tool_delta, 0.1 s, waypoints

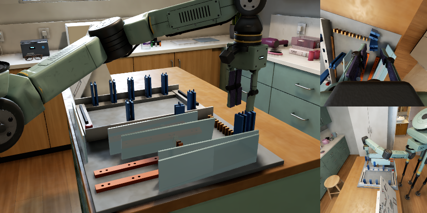R 203 269 696, -1 100 0, 60 0 -80, 36. Base. Camera 405, -1 37 93, 100 3 0

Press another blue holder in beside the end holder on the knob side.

R500500520500500500500 B499500500
